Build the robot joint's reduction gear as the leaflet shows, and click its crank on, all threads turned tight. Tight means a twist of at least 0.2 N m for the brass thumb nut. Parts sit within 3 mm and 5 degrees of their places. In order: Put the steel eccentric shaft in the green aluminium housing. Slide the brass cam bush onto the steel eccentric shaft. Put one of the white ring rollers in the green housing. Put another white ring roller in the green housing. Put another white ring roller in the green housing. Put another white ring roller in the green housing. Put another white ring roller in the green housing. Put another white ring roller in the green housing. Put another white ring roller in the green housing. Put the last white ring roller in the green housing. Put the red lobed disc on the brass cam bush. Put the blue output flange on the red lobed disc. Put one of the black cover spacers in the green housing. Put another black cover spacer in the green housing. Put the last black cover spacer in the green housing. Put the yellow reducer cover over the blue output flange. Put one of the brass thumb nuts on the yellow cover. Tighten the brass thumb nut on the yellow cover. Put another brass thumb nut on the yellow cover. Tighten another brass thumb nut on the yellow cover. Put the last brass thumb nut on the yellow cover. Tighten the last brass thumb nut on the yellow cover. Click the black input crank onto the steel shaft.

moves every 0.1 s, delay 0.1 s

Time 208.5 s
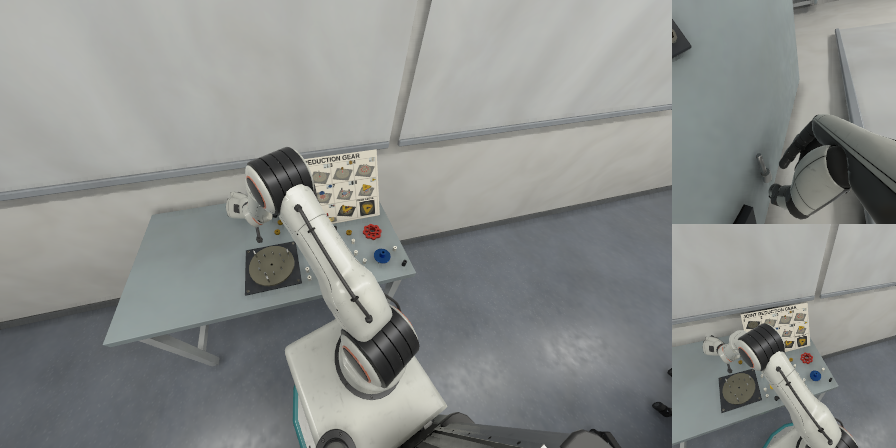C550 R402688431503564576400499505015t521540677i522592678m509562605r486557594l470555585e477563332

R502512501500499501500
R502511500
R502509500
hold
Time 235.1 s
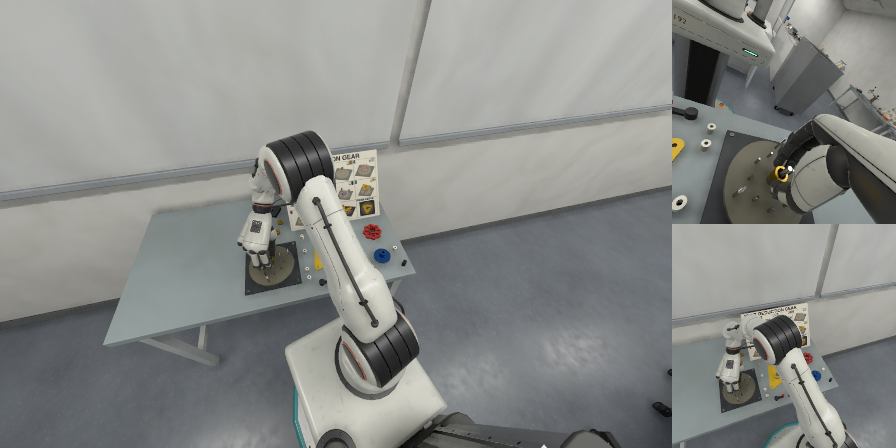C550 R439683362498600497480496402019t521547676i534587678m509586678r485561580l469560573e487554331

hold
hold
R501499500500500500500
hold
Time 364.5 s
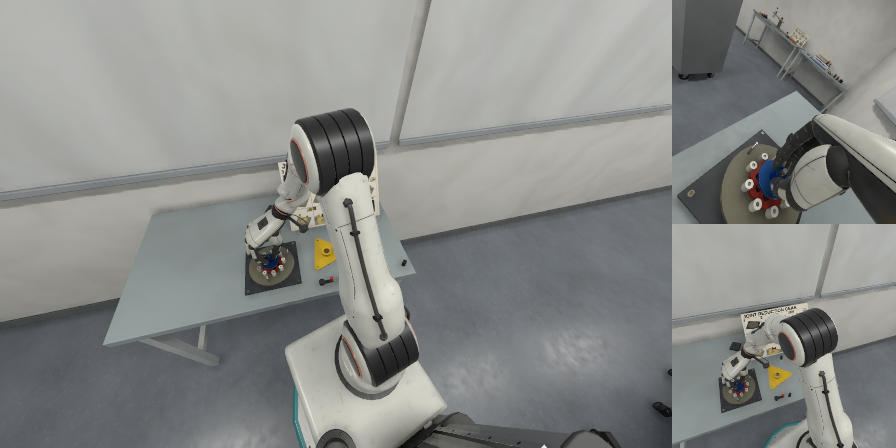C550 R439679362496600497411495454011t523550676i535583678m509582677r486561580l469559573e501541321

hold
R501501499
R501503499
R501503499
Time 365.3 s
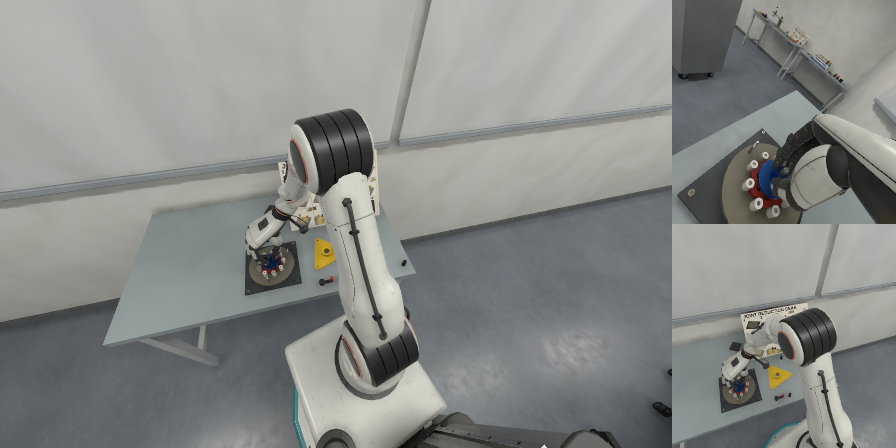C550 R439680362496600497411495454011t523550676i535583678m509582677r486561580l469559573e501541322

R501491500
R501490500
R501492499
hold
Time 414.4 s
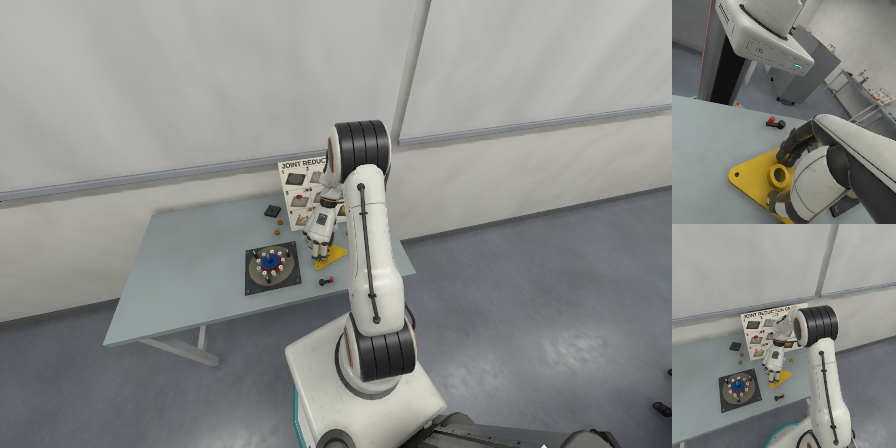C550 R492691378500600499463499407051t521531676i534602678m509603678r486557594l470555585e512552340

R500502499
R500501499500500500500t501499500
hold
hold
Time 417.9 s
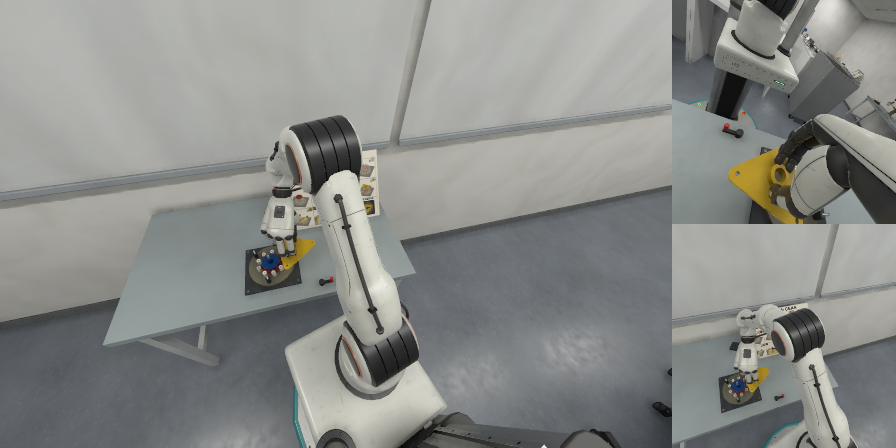C550 R456668367501600500495500400030t521540676i534592678m508591678r486560580l469559572e494546326

R458496487499489501500
R464503489500489500500
R477511493500492500500
R491517497500495501500
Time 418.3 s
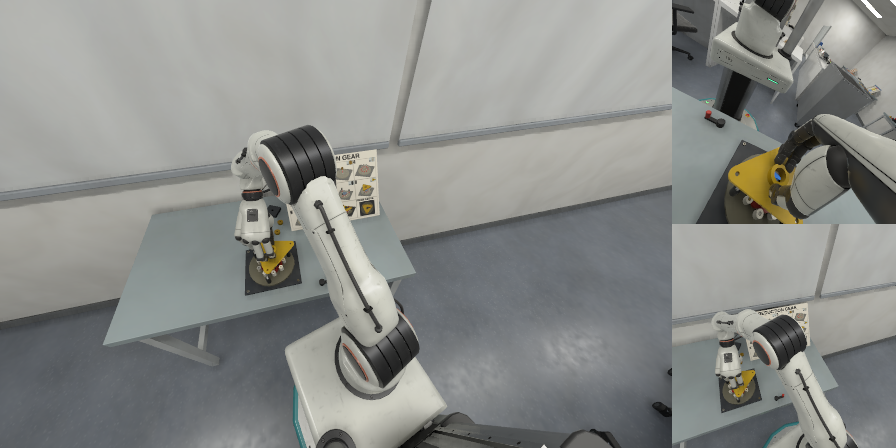C550 R439668362502600500512499401030t521540676i534592678m508591678r485561580l469560572e484551326

R499512499
R501503499
hold
hold
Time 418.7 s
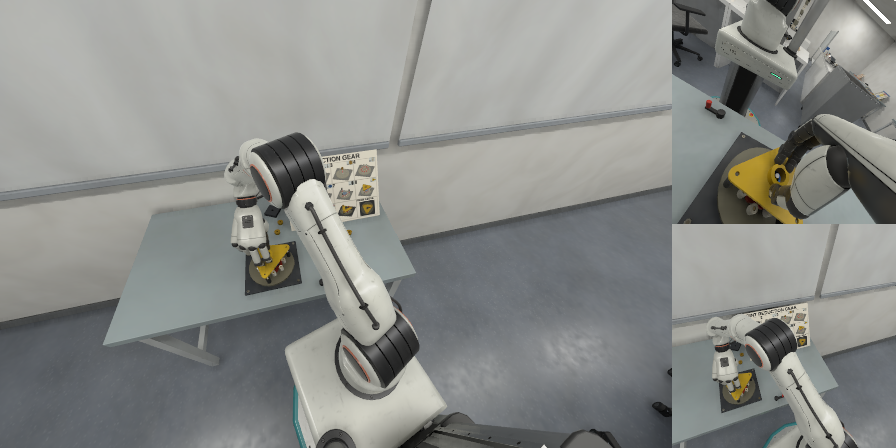C550 R438672362501600499515499401030t521540676i534592678m508591678r485561580l469560572e483553326

hold
hold
R501501500501499501500
R502503500t500514496
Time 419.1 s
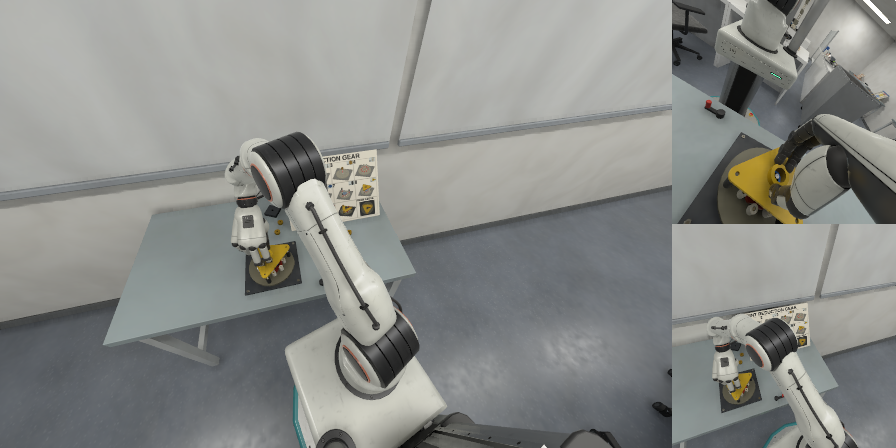C550 R438672362501600500515500401030t521540676i534592678m508591678r485561580l469560572e483552326

R502506499501499501500
R501506499
R501504499
R501500500
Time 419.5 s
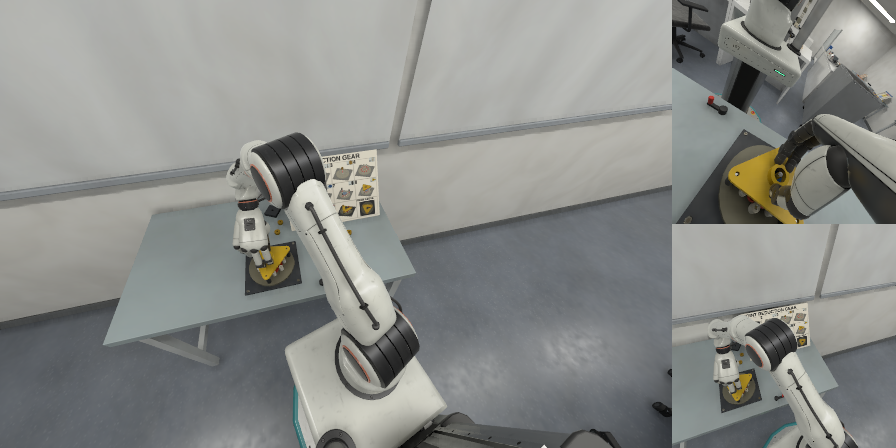C550 R438675362500600501516501401030t521541676i534592678m508591678r485561580l469560572e483553327

hold
hold
R501503499
R501507499
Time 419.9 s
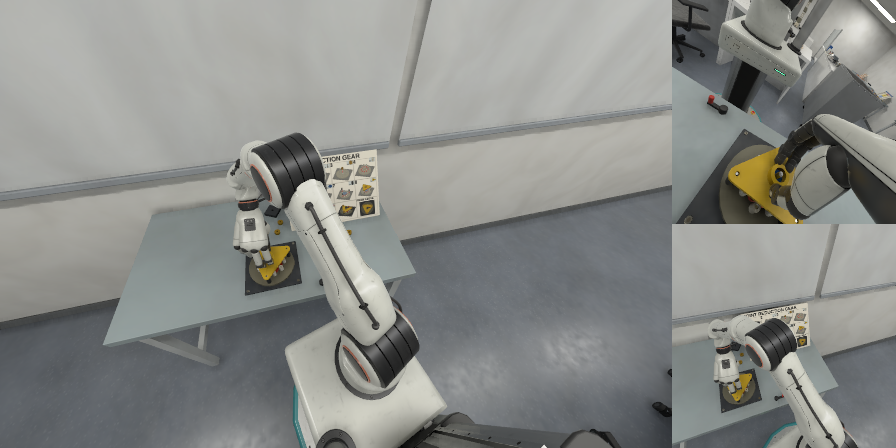C550 R438676362499600501516501401030t521541676i534592678m508591678r485561580l469560572e483553327

R501508500
R501506500
R501503499
hold
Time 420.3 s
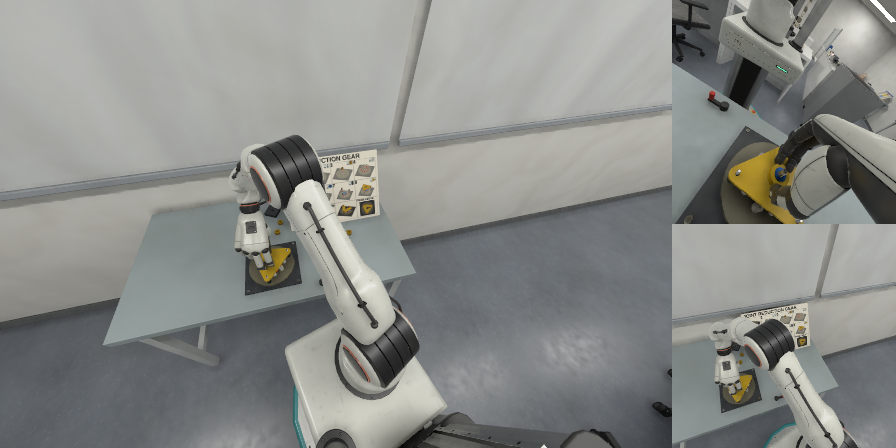C550 R438679362500600501516501401030t521540676i534592678m508591678r485561580l469560572e482554328

hold
R501500500t500507499i499497500m500497499
Rt499500500i500499500m500499500
Rt500499500i500501500m500501500
Rt500499500i500502500m500502500
Rt500498500i500503500m500503500
Rt500497500i500503500m500503500
Rt500495500i500507500m500507500r500497504l501497503
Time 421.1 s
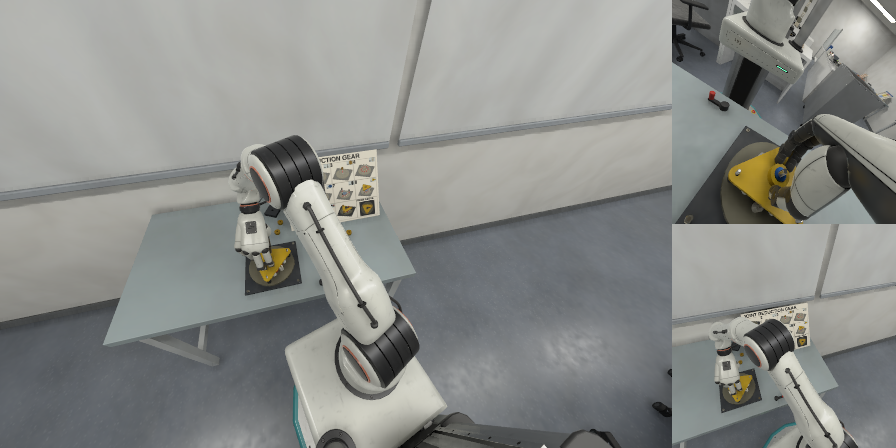C550 R438679362500600501516501401034t521538677i534594678m508593678r485561580l469560572e482555328

Ri500508500m501508500r501496505l500498504
Rt501497500i500507501m501507500r500498508l501498507
Rt501500500i500505501r500499505l501499505
R501493499r500500503l501500502
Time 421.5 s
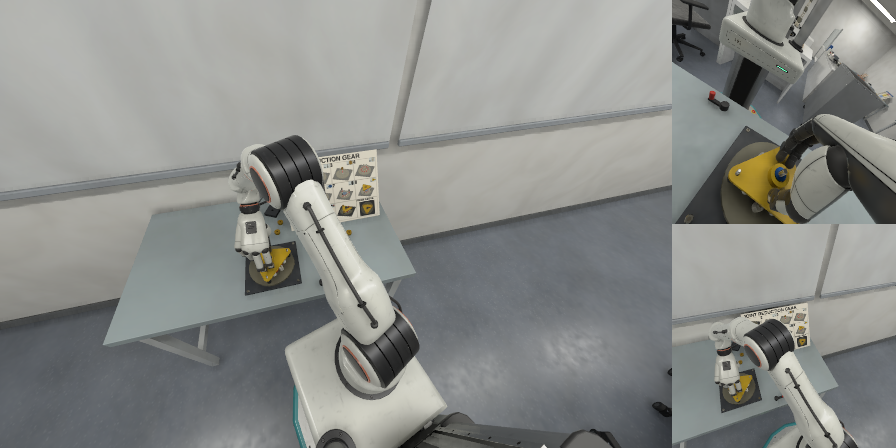C550 R438679362499600501516501401046t521533677i534600677m509601678r486557585l469557577e482555328

R501482499m500498500r500500503l500500502
R501474502500497500500i500498500m500497500r500500503l500500502
R501474505499492499500i500496500r500500503l500500502
R500481513499487499500i500496500r500500503l501500502
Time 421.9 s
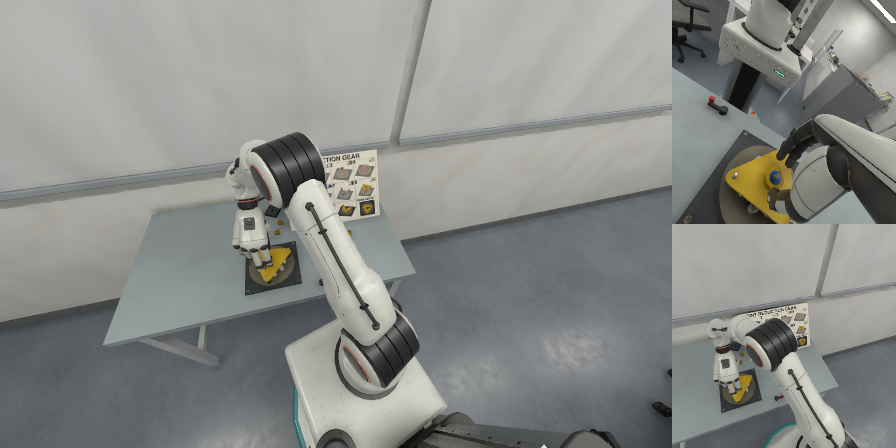C550 R438673362499600501518501402047t521534677i534603678m509600678r486557590l469556581e483552326

R499491522498484499500r500500503l501500502
R499499531498483499500
R498505538499482499500l500499502
R498510544499482499500
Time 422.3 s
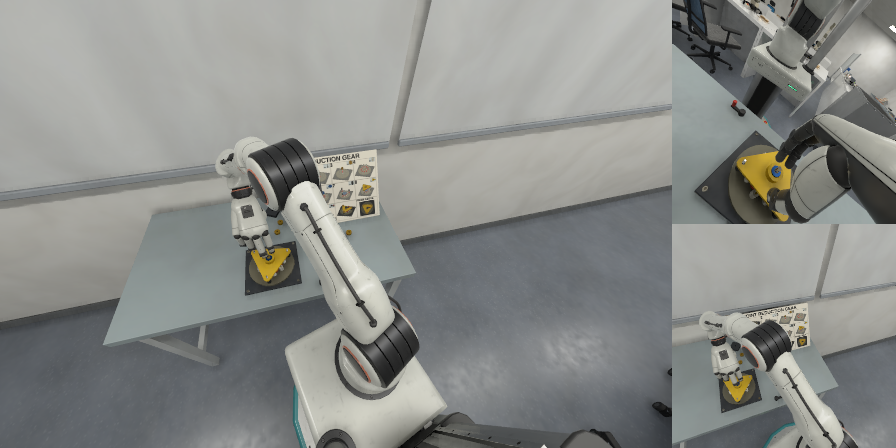C550 R437668371500600498539498408044t521534677i534599678m509599678r486557594l470556583e479558330

R498514547499483498500
R498518547500485499500
R498521542501488499500
R498523536502491499500
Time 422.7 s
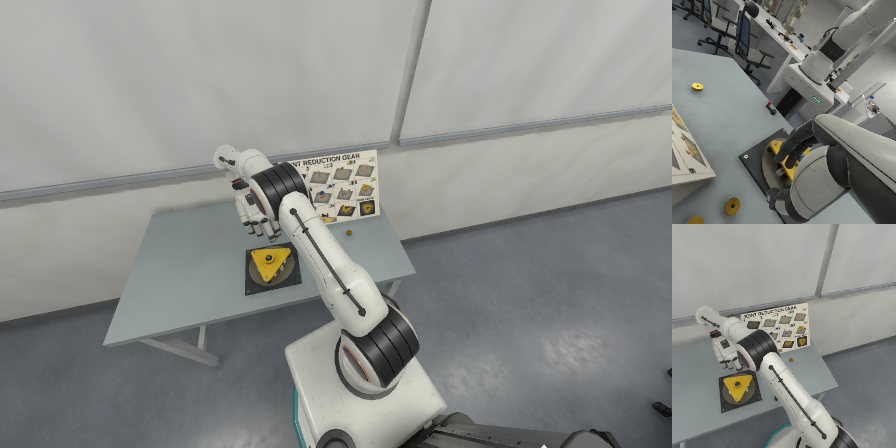C550 R436673390502600495560494420044t521534677i534599678m509599678r486557594l469555585e472578340

R498525527502494500500
R499521517502496500500
R500512509
hold
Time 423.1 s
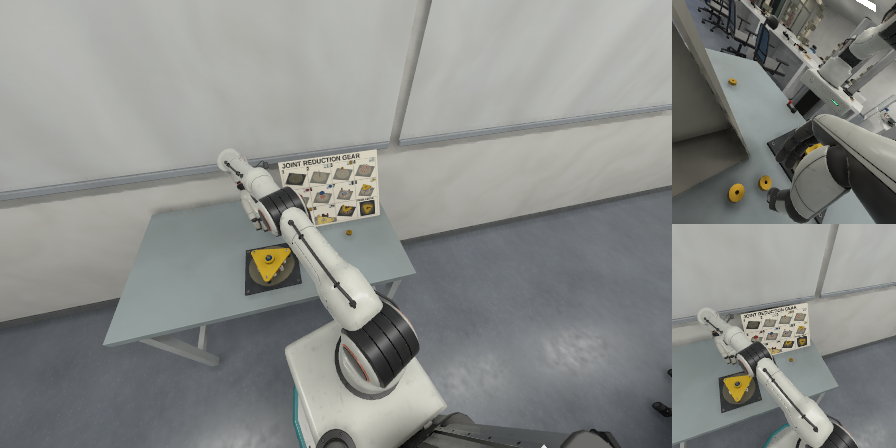C550 R436684402504600495568493427044t521534677i534599678m509599678r486557594l469555585e469601346

hold
R500499500
hold
hold
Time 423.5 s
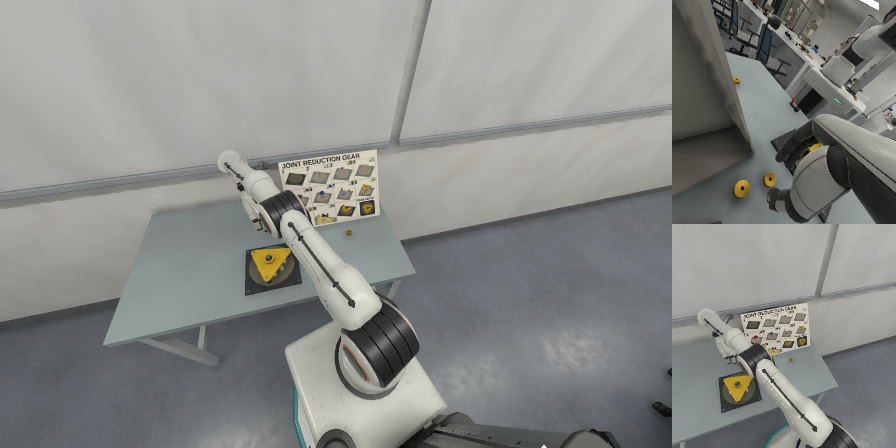C550 R435684403504600496568494427044t521534677i534599678m509599678r486557594l469555585e469601346

R502507500500499501500
R503514500
R504515500
R503512500
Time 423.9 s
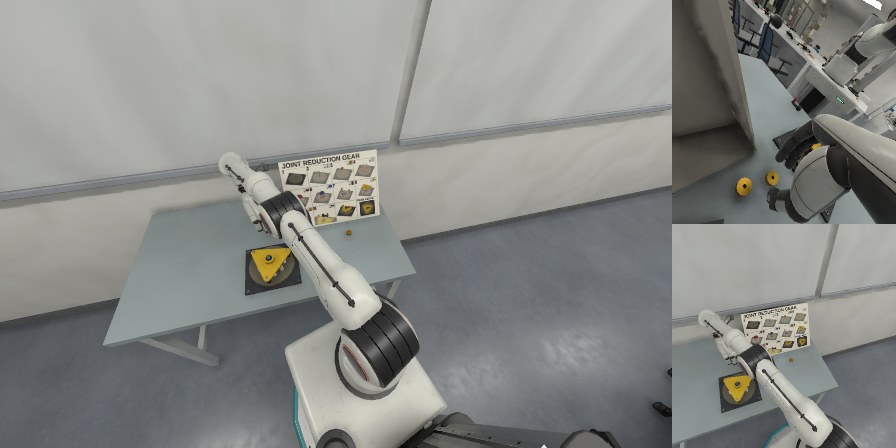C550 R435687403504600496569495428044t521534677i534599678m509599678r486557594l469555585e469602346

R503510500
R502509500
hold
R501502499
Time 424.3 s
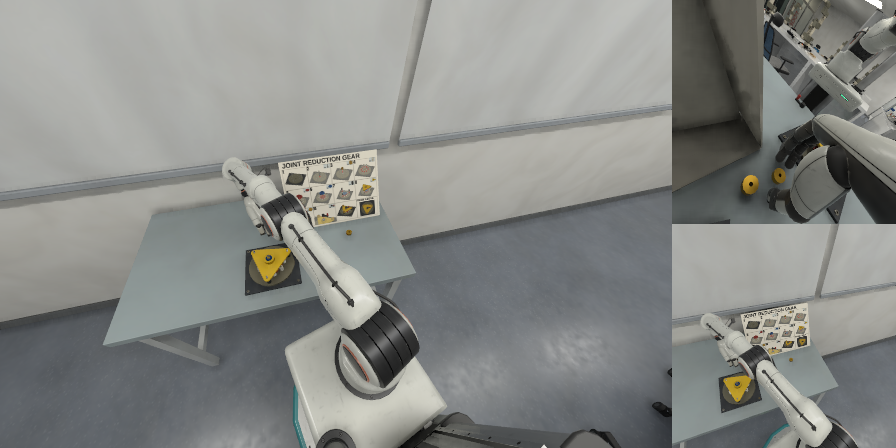C550 R436692403503600496569495428044t521535676i534599678m509599678r486557594l469555585e469604347

hold
Rt500498501
Rt500500501i500496500m500497500
R502501498t500503500i500494499m500495500
R502500498499500500500t500504500i500494500m500495500
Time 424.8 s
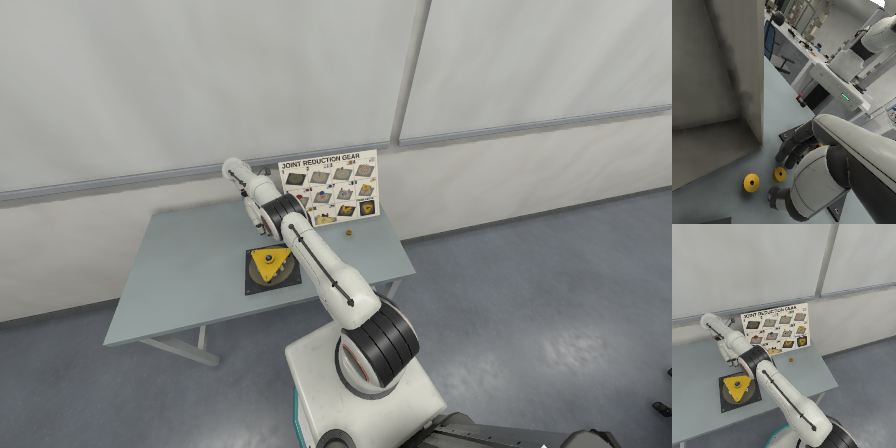C550 R436692403503600497569496428038t521536677i534596678m509597678r486557594l469555585e469604347

Rt500505500i500495500m500495500
Ri500496500m500495500
Rt500505500i500495500m500495500
Rt500505500i500495500m500495500
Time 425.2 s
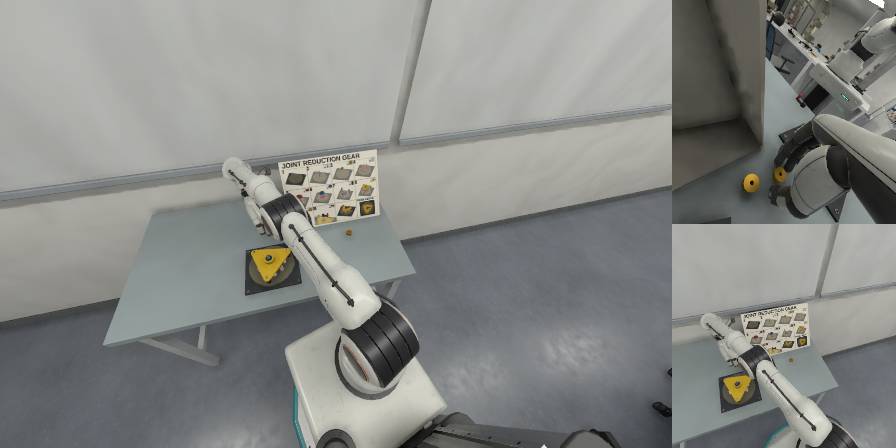C550 R436692403503600496569495428028t521541677i534589678m509590678r486557594l469555585e469604347

Rt500505500i500495500m500495500
Rt500505500i500494500m500495500
Rt500506500i500495500m500495500
Rt500502500i500500499m500495500
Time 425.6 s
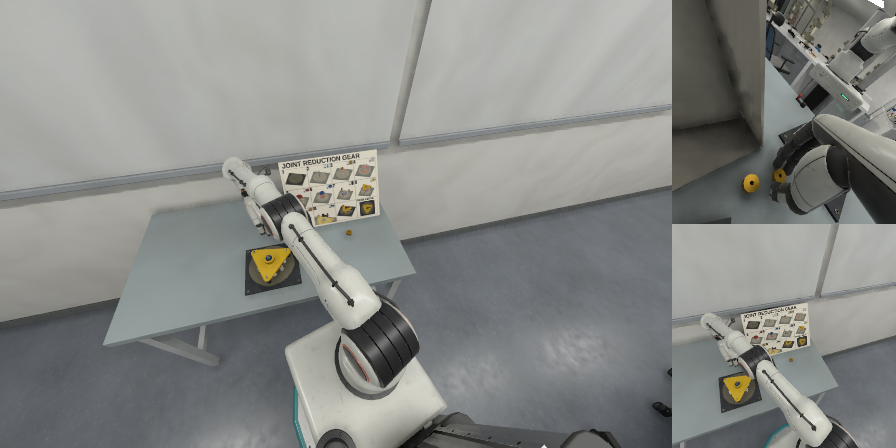C550 R436692403503600496569495428019t521544677i534584679m509585678r486557594l469555585e469604347

Rt500504498i499498499m500499499
Rt500508498i499496499m500498499r500500498l501500498
Rt501512497i499494499m500497498r500500496l501501496
Rt501513497i499494498r500500496
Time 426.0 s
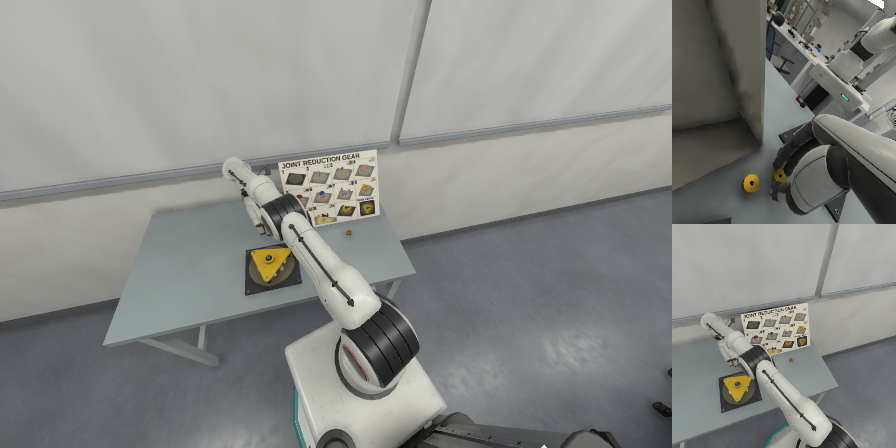C550 R436692403503600496569495428018t521545677i534584678m509583678r486557593l470555584e469604347

Ri499493498m499495498r500500496l501501496
R502499498r500500496l501501497
R502491496r500500496l501501497
R502482494r500501496l500501497
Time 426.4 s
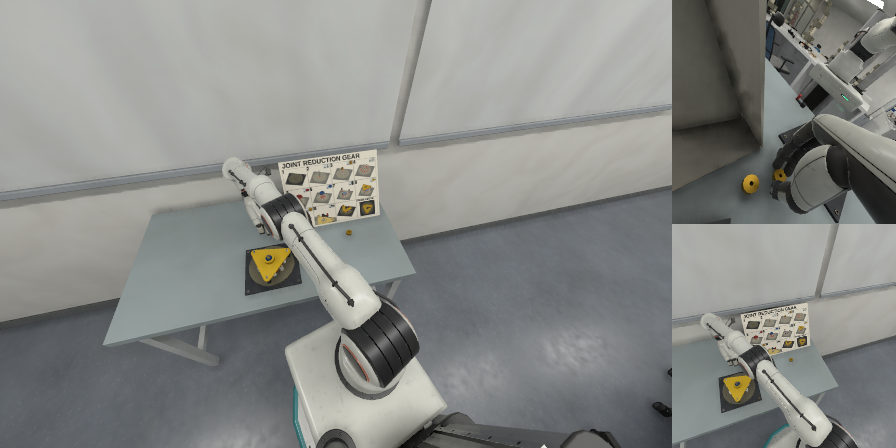C550 R436691403503600496569495428016t522546677i534583678m508583678r486557587l470557578e469602346

R502475485
R503473476t500511497r500501496l500501497
R503472467
R503473460r499501497l500501497
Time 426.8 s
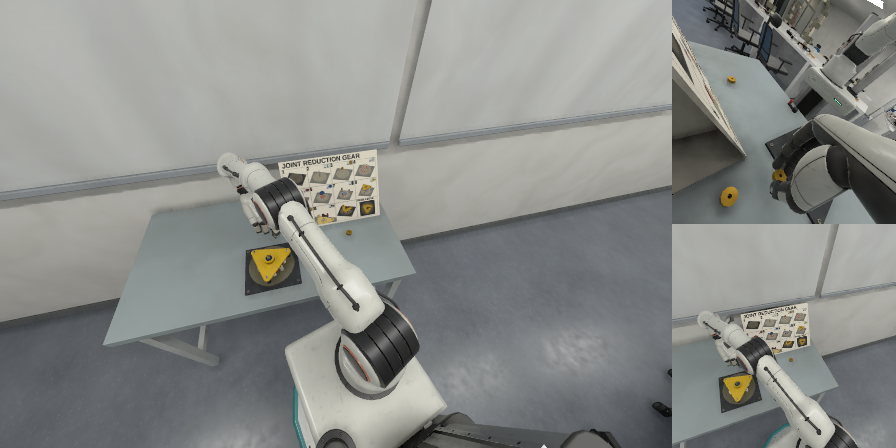C550 R437681394503600497569496428015t522546677i534583678m508583678r486558582l470558574e471583341

R503475455
R503477453r499502498
R504480452
R504482452
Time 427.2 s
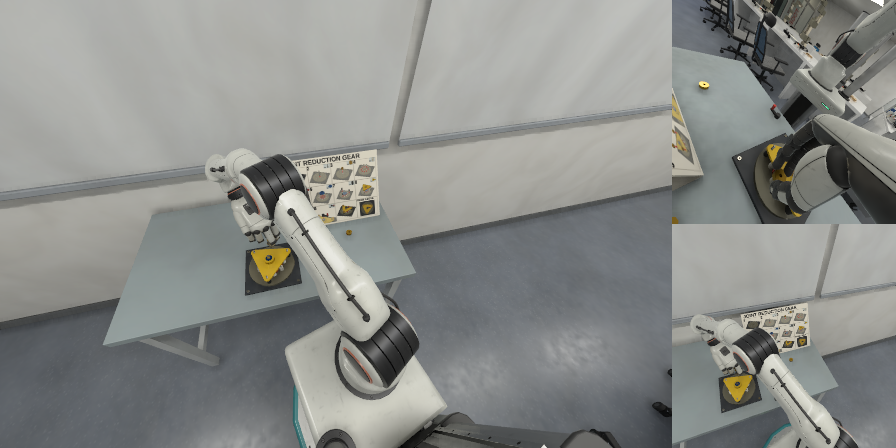C550 R437672377502600498569497428015t522546677i534583678m508583678r486560580l469559573e473566332

R503486452
R503489450
R504496451
R504503454
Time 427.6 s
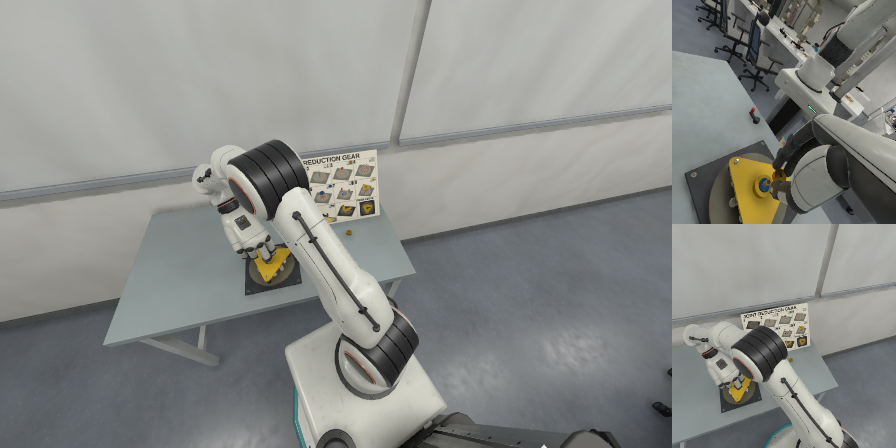C550 R439667357503600498569497428015t522546677i534583678m508583678r485560580l469559573e477552320

R503512464498501500500
R502519478
R501516490
R501507496
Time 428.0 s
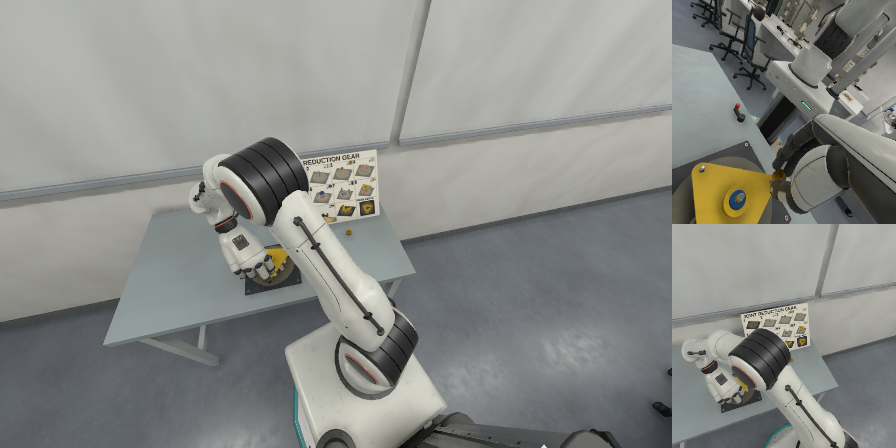C550 R440673344503600497569496427015t522546677i534583678m508583678r485560580l469559573e477548314

hold
hold
hold
hold
R501501500
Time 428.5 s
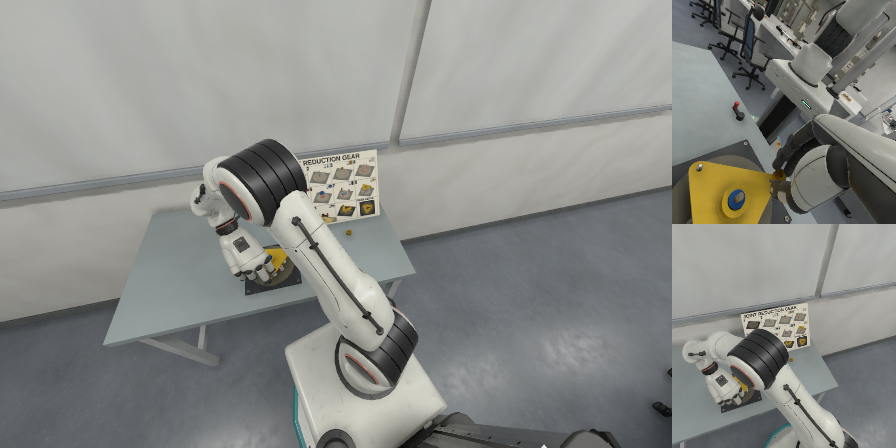C550 R440674343503600496569495427015t522546677i534583678m508583678r485560580l469559573e476549315

R501503500
R502505499
R502505499
R501503499
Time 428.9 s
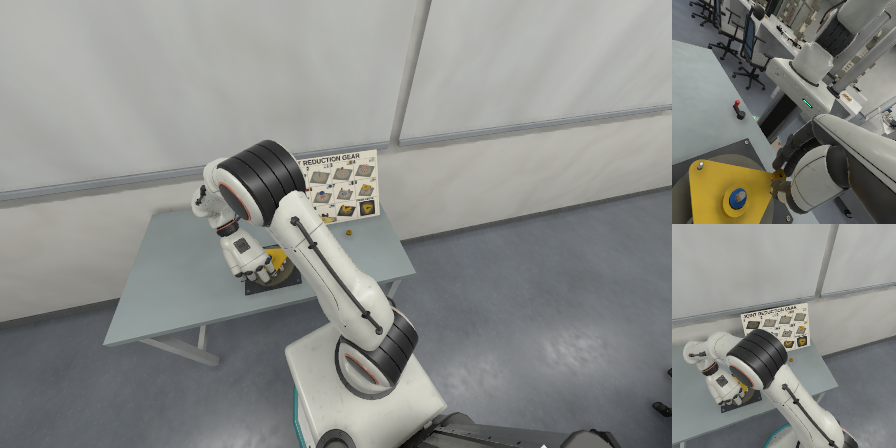C550 R440676343503600496569495428015t522546677i534583678m508583678r485560580l469559573e476550315

hold
hold
R501502500
R501505500500500500500
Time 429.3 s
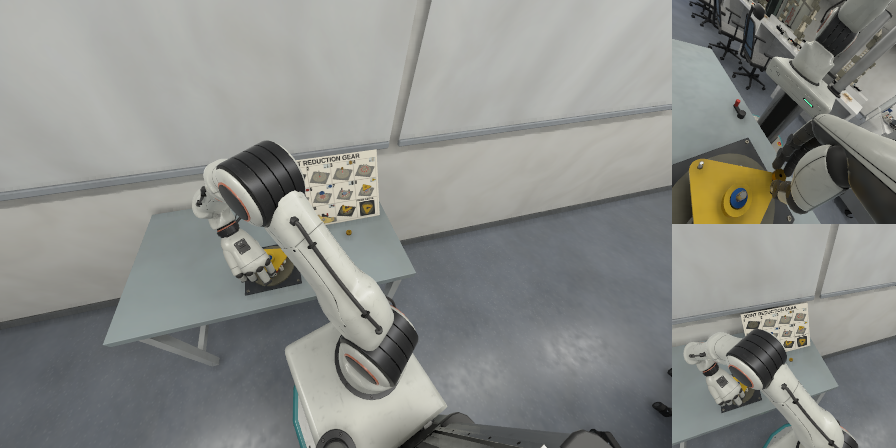C550 R440677343503600496569495427015t522546677i534583678m508583678r485560580l469559573e475550316

R501504499
hold
Rt499510497r500501499
hold
Rt499508498i499495498m500497498
Rt500503500i500498500m500499500
Rt500499500i500501500m500501500r500499500
Rt500499500i500501500m500501500
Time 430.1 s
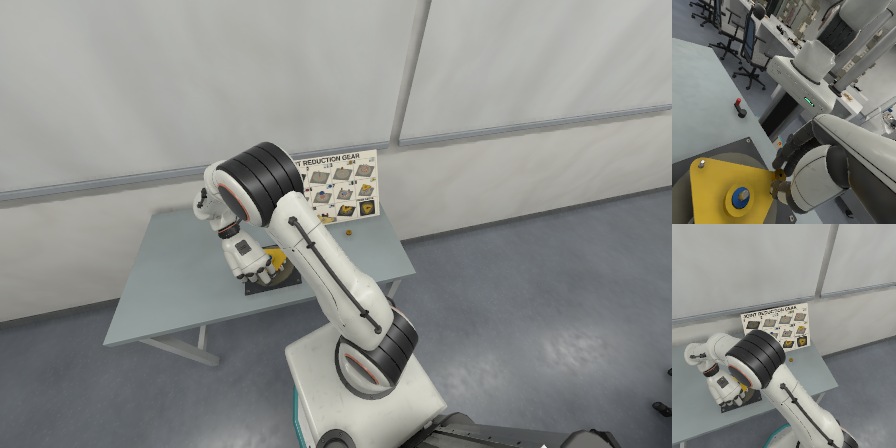C550 R440678343503600496569495428017t522546677i535583679m508584678r486561580l469559572e475551316

Rt500498500i500502500m500502500
Rt500498500i500502500m500503500
Rt500495500i499507500m500506500r500500502l500499502
Rt500492500i500513499m500510500r500499502
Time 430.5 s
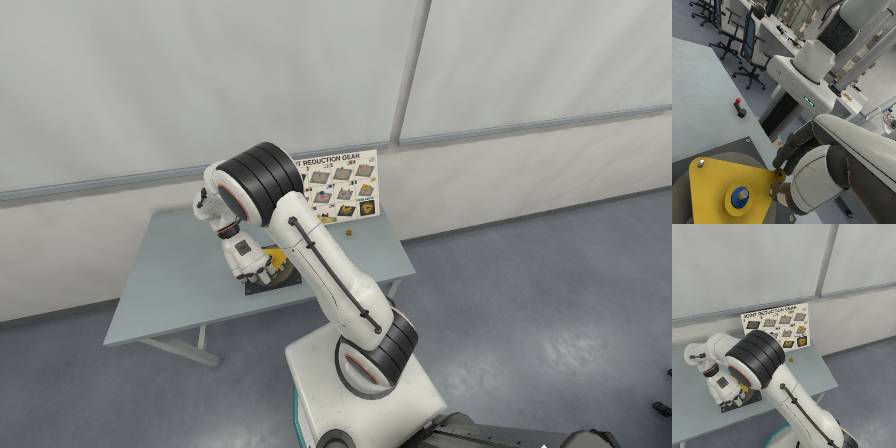C550 R440678343503600496569495427022t522543677i535586679m508587678r486560580l469559572e475551316

Rt500494499i499510499r500498508l501498507
Ri500504500r500499506l501498505
Rr500499504l500499503
Ri500499500r500500503l501498504
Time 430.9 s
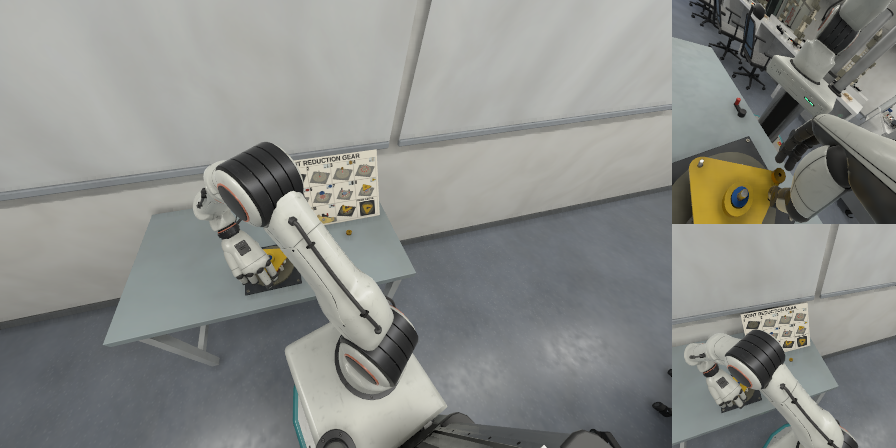C550 R440678343503600496569495427039t521536676i534597678m508596678r486558588l469556579e475551316

R504499499
R515500496502500501500t500500501r500500503l501499503
R526501493503500502500r500500503l500500502
R526500489502500502500r500500503
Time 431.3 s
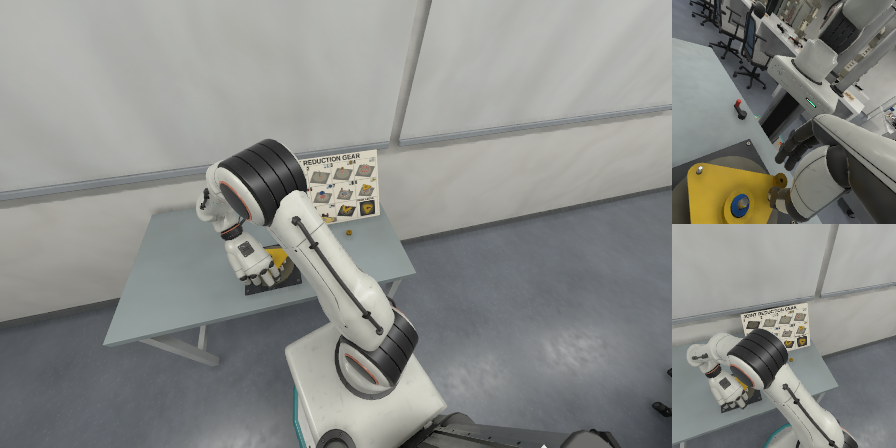C550 R444678342502600498569497427041t521534677i534596678m508596678r486557591l470555583e477549315

R520499484t500505499l500501502
R508499480t498509498
R498499479t495509498
R487499484t491507498
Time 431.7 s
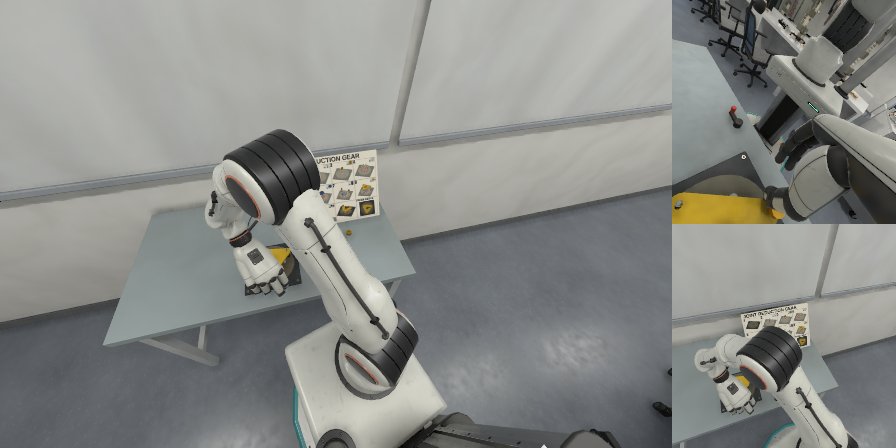C550 R449678336501600499568499427038t529537677i534596678m508596678r486557593l469555585e482544311

R481499492t491501500
R480500503t494497501
R484500512t497495501
R495500518t500494501
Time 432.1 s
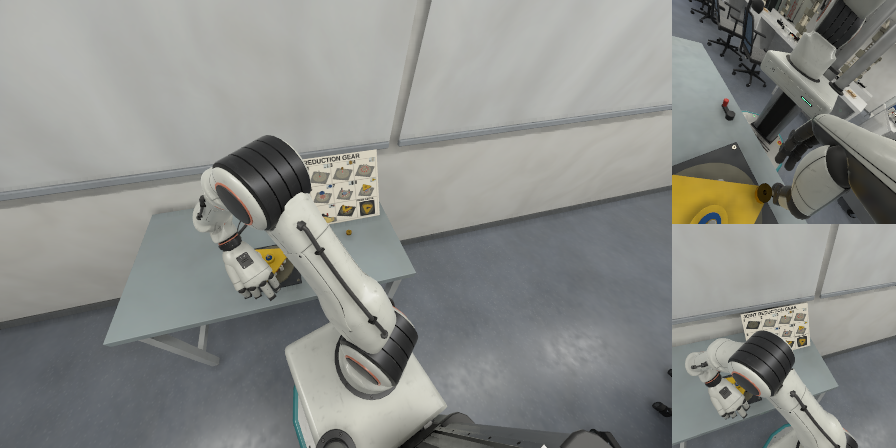C550 R442678335501600499569498427032t517543675i534596678m508596678r486557593l469556585e478546311

R504500520t502493501
R514500516t505495501
R521500508t509498501
R522499497t511504501
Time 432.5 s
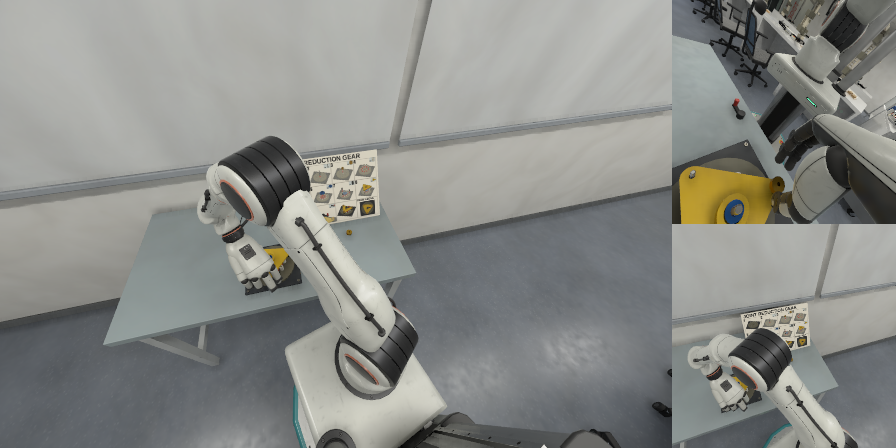C550 R445679341501600499569499427048t516527677i534596678m508596678r486557593l469556585e479546313

R518499487t509510500
R509499480t504513499
R498499479t498512498
R488499484t495508498
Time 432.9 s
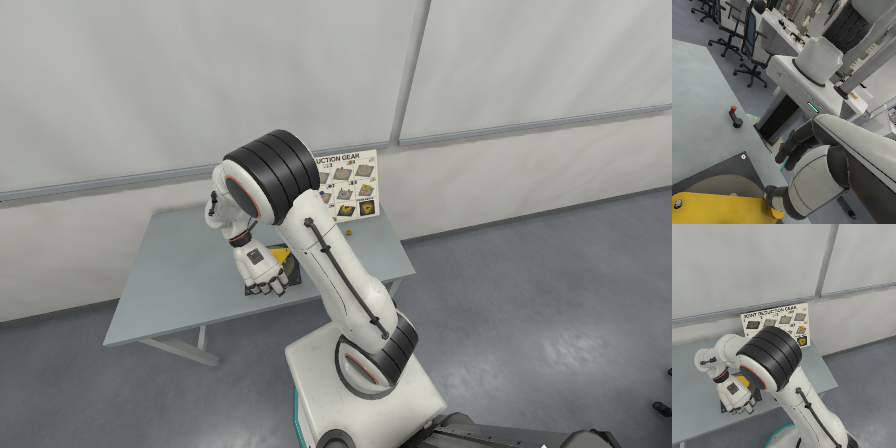C550 R449678335501600499568499427035t529540677i534596678m508596678r486557593l469556585e481543310

R481500492t493502499
R481500503t493498500
R485500513t494494501
R494500519t496491502
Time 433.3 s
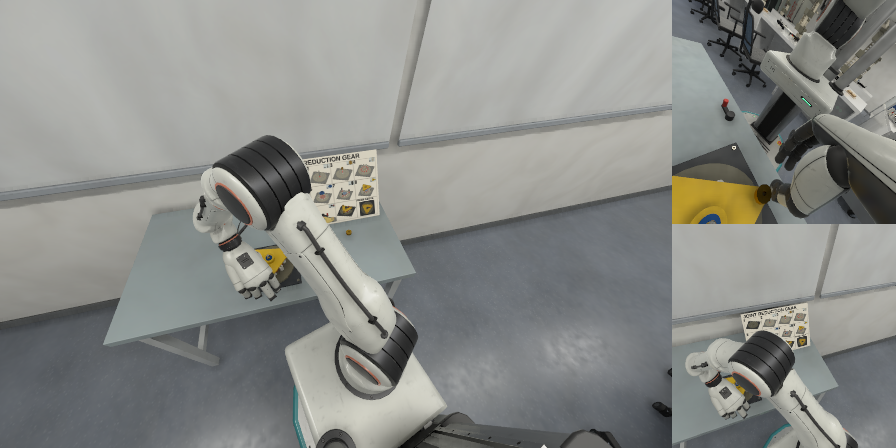C550 R442678335501600499569498427027t519547674i534596678m508596678r486557593l469556585e478546311

R503500521t500488503
R513500517t505488503
R521500509t511493502
R523500497t511500500
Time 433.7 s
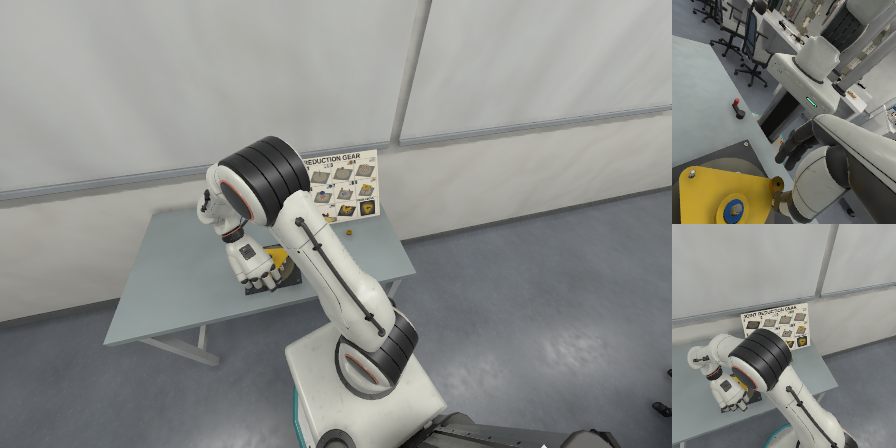C550 R444678341501600498569498428046t514529677i534596678m508596678r486557593l469556585e478547313

R518499487t509507499
R508499481t504511499
R498499479t499511499
R488499484t494510499
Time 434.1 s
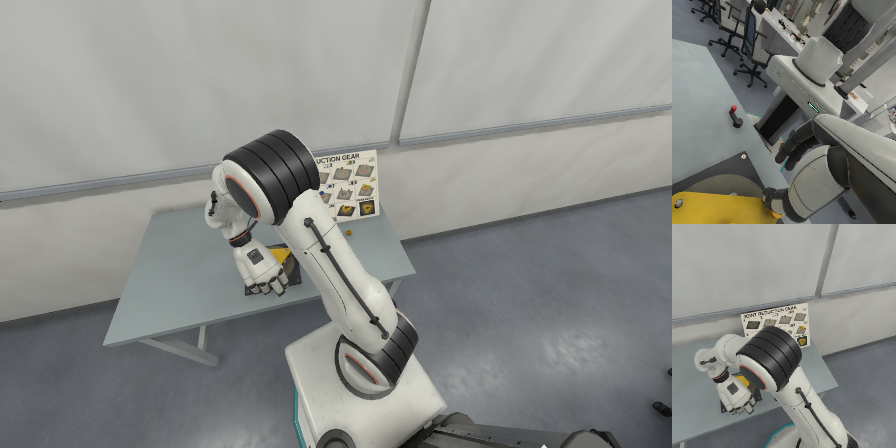C550 R449678336501600499568499427043t532532677i534596678m508596678r486557593l469556585e481544311

R481499491t491506499
R480499502t489500500
R484500512t491495500
R493500519t493490501
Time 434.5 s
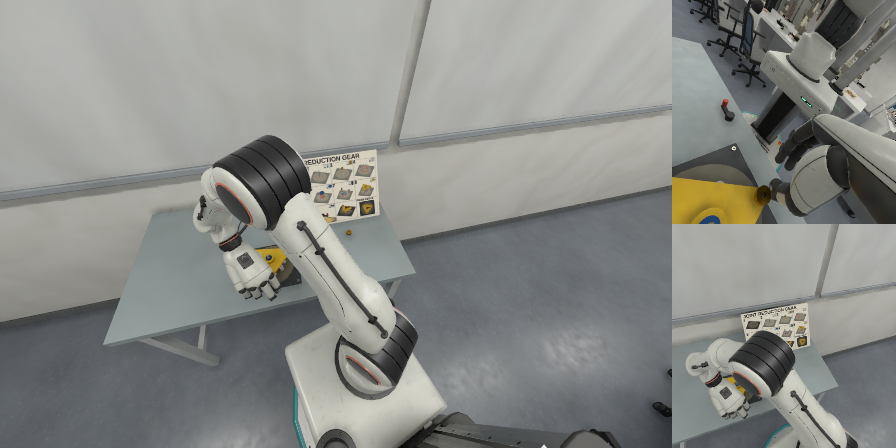C550 R442678335501600499569498427027t519547674i534596678m508596678r486557593l469556585e478546311

R503500521t499488502
R513500518t504488503
R521500511t510492503
R524500498t511500501
